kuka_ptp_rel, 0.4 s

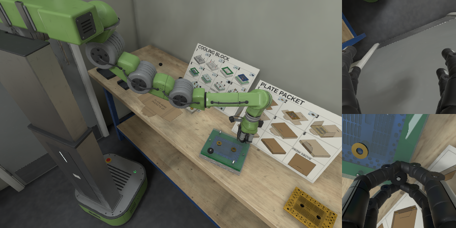R joints 76 49 8 42 137 123 48, 224 -778 72, 0 0 -100, 97 22 0, 0, tips 20 -1 144, 18 5 146, -18 6 147, -18 -4 146. L joints 80 0 -10 126 68 -157 -57, 134 488 -8, 0 0 -100, -70 71 0, 126, tips 18 74 147, 18 -74 147, -18 -74 147, -18 74 147. Torso joints 745. Base. Camera -447 -696 832, 64 28 -71, 41 -91 0

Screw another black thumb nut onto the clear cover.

R: PTP_REL {A1 0.09, A2 0.44, A3 -1.38, A4 1.13, A5 -0.05, A6 0.27, A7 15.85}
L: PTP_REL {A1 0.03, A2 0.05, A3 -0.01, A4 -0.06, A5 -0.01, A6 0.02, A7 -0.04}
